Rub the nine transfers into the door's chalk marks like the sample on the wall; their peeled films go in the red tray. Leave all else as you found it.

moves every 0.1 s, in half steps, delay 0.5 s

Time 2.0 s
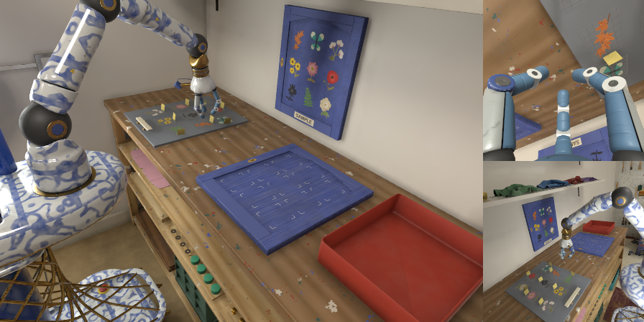C532 R470626537512599512554484582029t500476647i518511647m482510647e417531473

R506510567504528500500t500500501i505503502m495503502
R505506532504514500500t500497503
hold
Ri505503502m495503502
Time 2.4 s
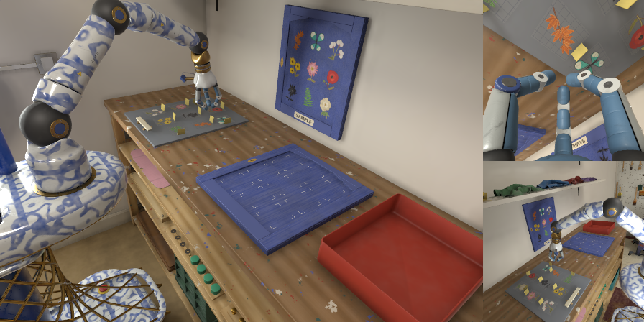C532 R471627554515598512572481567017t500480645i513507645m488507645e418542485

hold
hold
hold
R508506502
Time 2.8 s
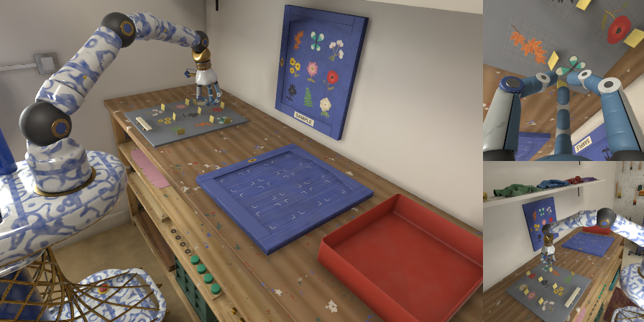C532 R471627562517598512580479556021t500481646i516509646m485509646e418549490

R509506500
hold
R504504500
hold
hold
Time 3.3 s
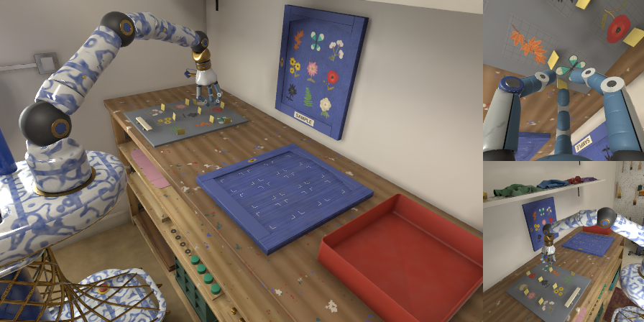C532 R472627562517598513580479556023t500480647i517510647m483510647e418549490

R507522499
R512552495500502500500
R515570494500504500500
R510566494
R505556496
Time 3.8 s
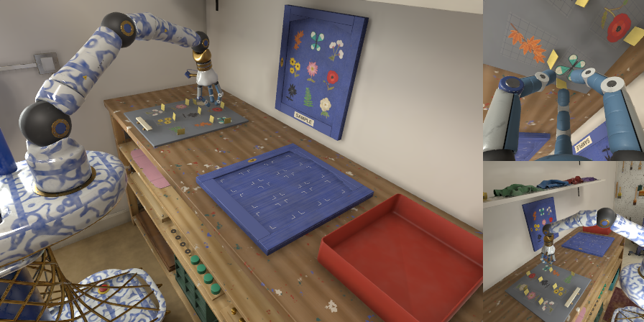C532 R472628562517598513580479556023t500480647i517510647m483510647e418549490

R501546498
R501534498
R502518501
hold
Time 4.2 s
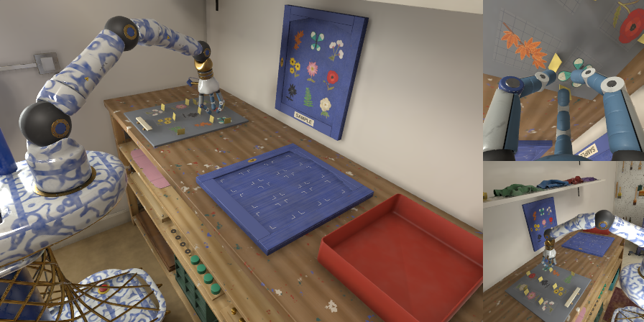C532 R474640561517598512581479555024t500480647i517510647m483510647e420553492

hold
hold
R504502500
Rt500503500i497498500m503498500
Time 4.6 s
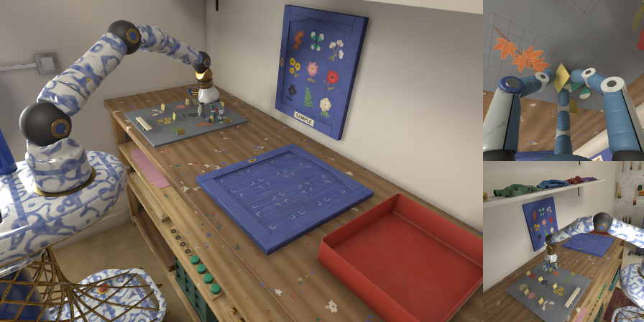C532 R473646561517598512581479555024t500480647i517510647m483510647e420555493

R499502502t500505500i496498500m504497500e460492515
R495502502499498502500t500505500i496497500m504497500
Rt500505500i495497500m505497500
R502502501t500505500i495497500m505498500
Rt500505500i495498500m505498500
Rt500505500i495497500m505497500
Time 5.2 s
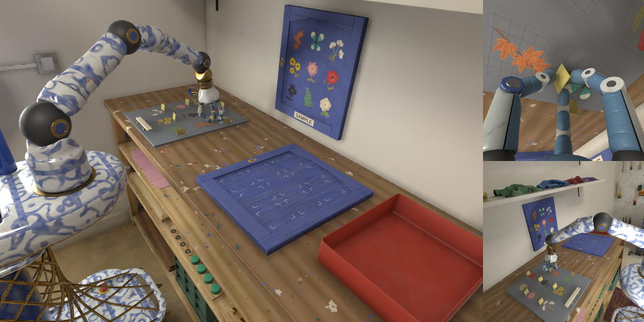C532 R473645561517598512581479555019t500483647i515509647m485509647e420555493

Rt500501500i495497500m505497500
Ri495497499m505496499
Rt500504498i496497497m504497497
Rt500508497i493496495m507495495
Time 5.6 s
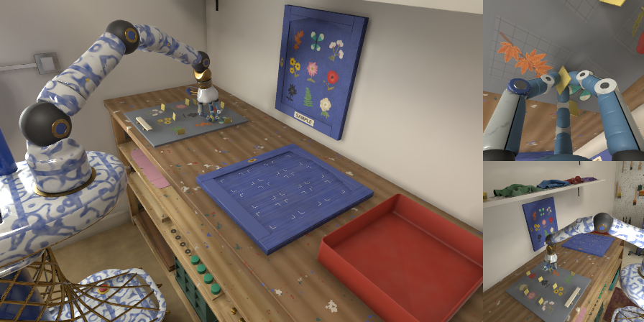C532 R472645561517598512580479556006t500489647i510506647m491506647e419554494

R504498500i493496495
R504476500t500507497
R504452500
R507438495
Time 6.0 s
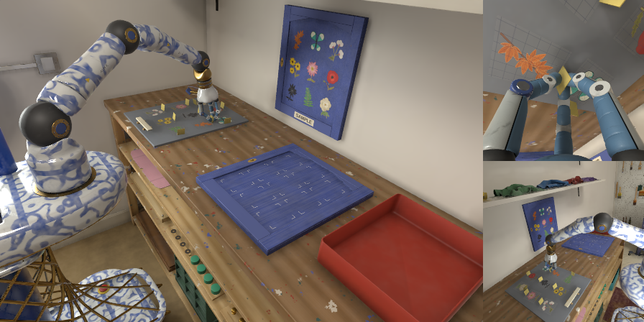C532 R472645561517598512580479556002t500489647i507504647m493504648e419555493

R513440484500498500500
R531460456498496499500
R546480429498496499500
R556494414500496500500
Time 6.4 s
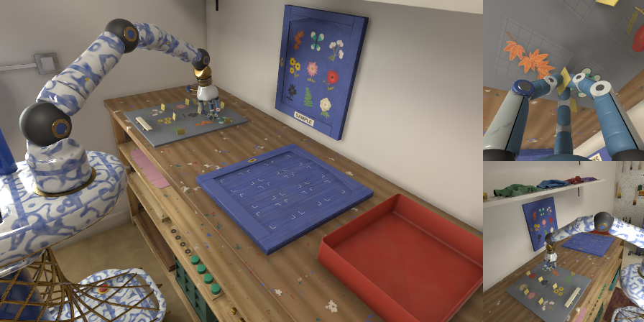C532 R472640561517598512581479556000t500491647i506504646m494504647e418552492

R556498410500496500500
R556500410499496502500
R556500410499496502500
R558502411497494501500
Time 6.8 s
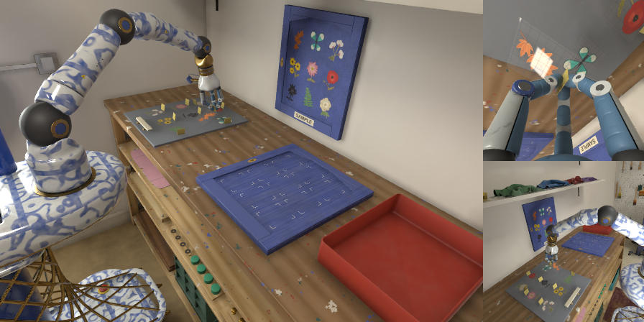C532 R477630552517598512579479557000t500491647i506504646m494504646e419545486

R553502420
R533502452498498499500
R514502483
R504504500
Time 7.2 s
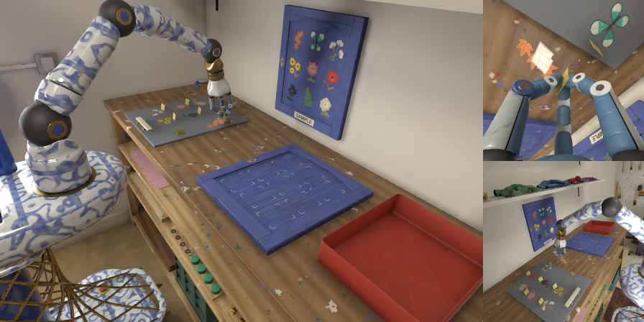C532 R489629531516598514577479560000t500491647i506504646m494504646e425538476

hold
B500499500
B503492499
B507480497
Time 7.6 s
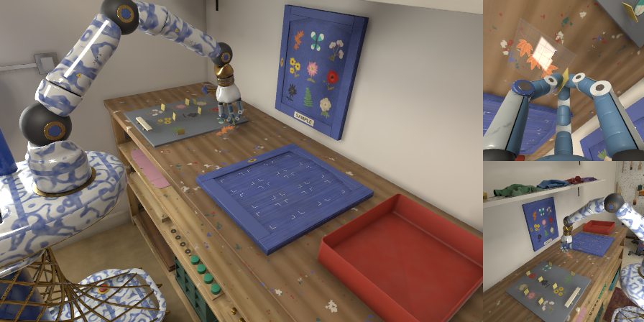C532 R494629522516598513576479561000t500491647i506504646m494504646e428536471

B511466494
B515455492
B518446491
B519441490
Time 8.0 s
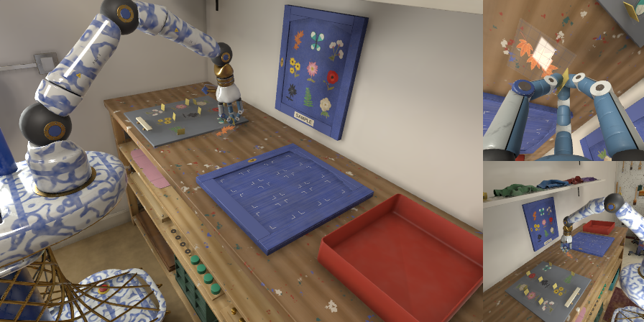C532 R496629521517598513576479561000t500491647i506504646m494504646e429537471

B519439490
B521439494
B518445493
B512455492
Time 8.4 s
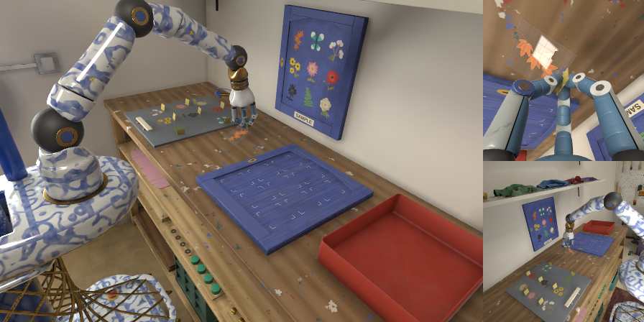C532 R513629509517598513577479560000t500491647i506504646m494504646e445537460

B510468493
B507482495
hold
hold
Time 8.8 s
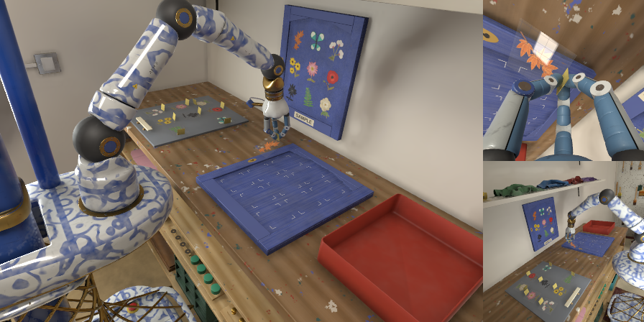C532 R537628491517598512579479558000t500491647i506504646m494504646e464532441

hold
hold
hold
hold
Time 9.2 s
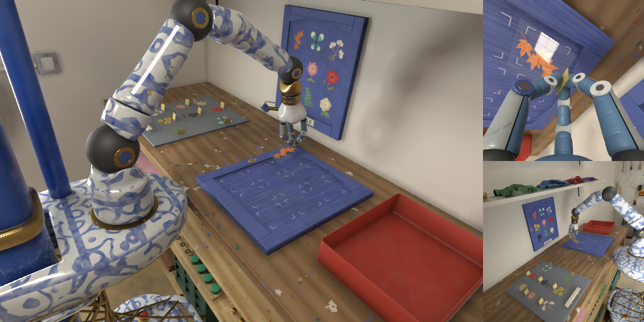C532 R547629484517598512580479557000t500491647i506504646m494504646e472532434

R513526501
R528550504500498500500
R530560503
R522552501
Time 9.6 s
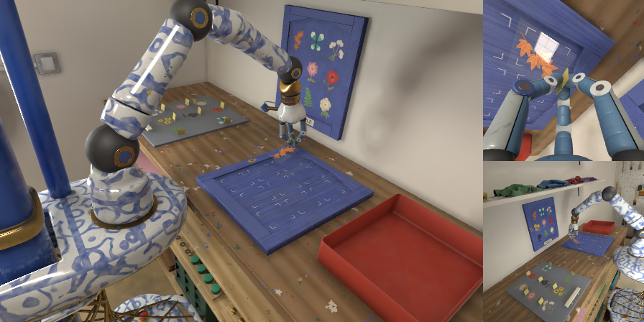C532 R546629484517598512580479557000t500491647i506504646m494504646e472532435

R513542501
R507534499
R502520496
hold
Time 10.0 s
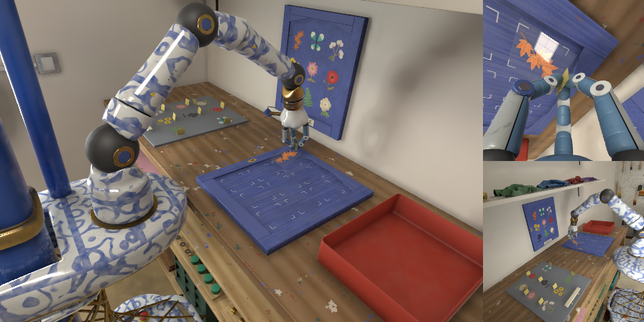C532 R551637486517598511579480557000t500491647i506504646m494504646e477537437

hold
hold
Rt500505497i495496496m505496496
Rt500500498i500498498m500499498
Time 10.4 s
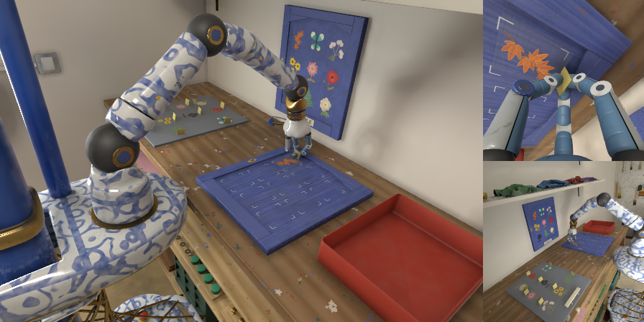C532 R553644486517598511579480557000t500491647i506505646m494505647e480541439

Rt500496500i505501500m496501500
Rt500495500i506502500m494502500
Rt500495501i506502501m494502501
hold
R500490496t500499500m498501500
R500468496i500500501
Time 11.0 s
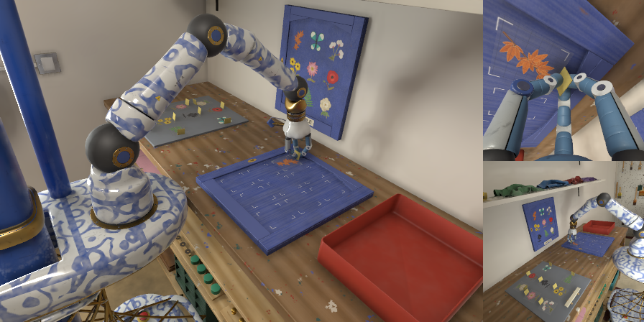C532 R553643486517598511579479557005t500488646i509506646m492506646e480541439

R500462496
R498478495i499500500
hold
R500502496
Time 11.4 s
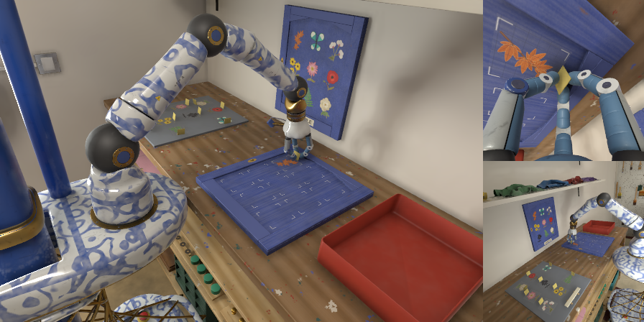C532 R553643486517598512579479557014t500485647i513507646m487507647e480541439

hold
R488502498496498507500t500502500i499499499m501499500
R466506500488498518500t500507497i490494495m509495496
R457514499482500524500t500502500i498499500m501499500
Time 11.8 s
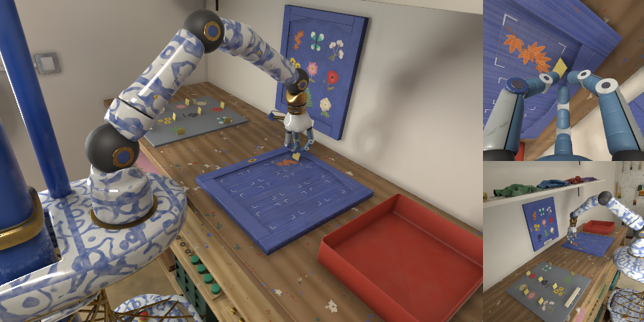C532 R552638486517598512579479557013t500485646i512507647m487507646e479539438

R463522500483500523500t500504498i495497497m505497497
R476530498490500515500t500512494i486492490m515492490
R489534496t500501500i498499500m502499500
R502528488t500501500i497498500m502499500
R513522475t500498501i500500501m499501501
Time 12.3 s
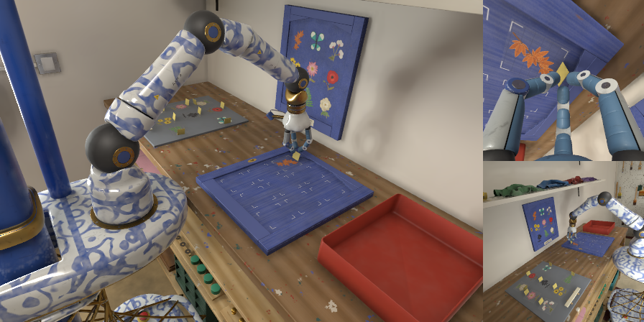C532 R548638487509599506580489559004t500489645i508505645m491505645e479541440

R525512463t500498502i504502502m498502502
R529506455
R518504459t500498502
R491504479t500497502m499501501
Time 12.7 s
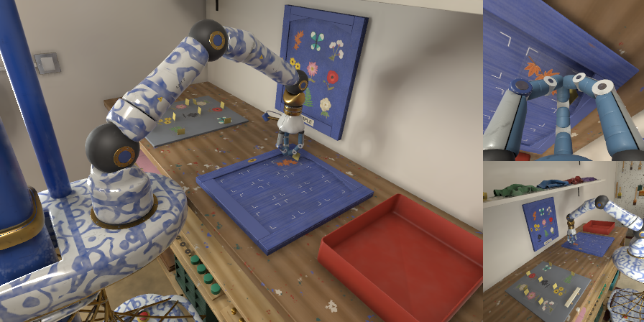C532 R544644487501600499581500559000t500491645i506504644m493504644e481545443

R470506504i501501501
R460506528t500496502m498500501
R466506525t500496502i502501501
R475506500t500495502m498501501
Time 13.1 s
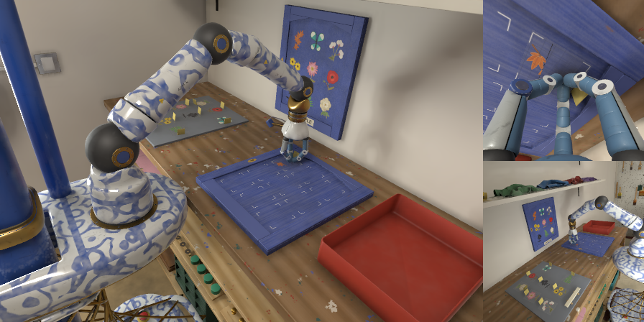C532 R549646480501600500581500559004t500491646i509505646m491505646e484546440

R491506470
R513506455
R518506455
R500508466t500496501
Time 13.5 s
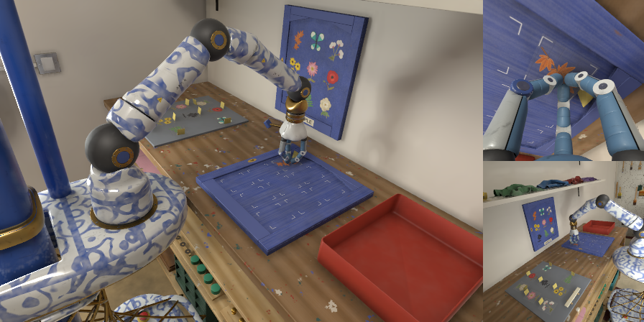C532 R543645483501600500581500559005t500490646i509505646m491505646e481543441

R478508490
R467508518m499500500
R463508525
R465508510
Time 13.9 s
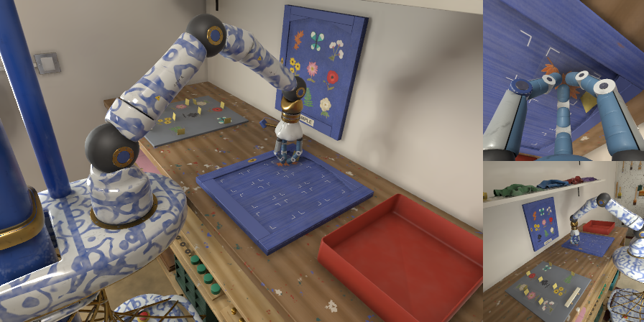C532 R543645478501600500581500559007t500489647i510506647m490506647e481541438

R481506485
R509506464t500498502m500500501
R527500455
R527492460
